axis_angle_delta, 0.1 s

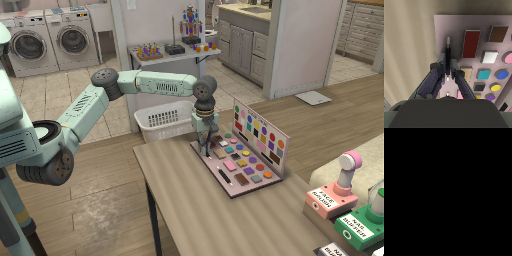R 734 -74 876, -1 0 -100, 98 -22 -1, 10. Base. Camera 202 -755 1492, 49 70 -52, 81 -59 -3

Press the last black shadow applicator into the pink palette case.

position: 0.1 0.0 0.0; rotation: -0.62 -0.78 0.00 0.5; gripper: 2.0
base: 0.0 0.0 0.0
